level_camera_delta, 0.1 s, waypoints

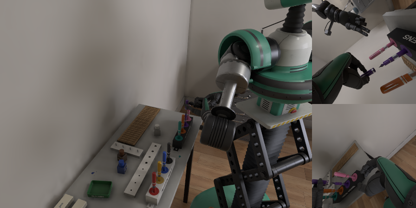R 280 735 1146, -71 29 -64, -52 40 76, 27, tips 15 26 124, 24 68 125, 6 67 125, -10 40 66, -22 39 60. L 165 664 1039, -81 1 58, -58 0 -81, 3, tips 15 -34 124, 16 -59 126, 7 -45 63, -10 -42 56, -22 -42 51. Base. Camera 840, 0 54 84, 100 0 0

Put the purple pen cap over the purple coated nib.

R500500500500500500501t500499500i500500500m501501500r500500499l500500500 L500519499500500500497t501489497i502511497m500501501r500501501l500500500 B500500500
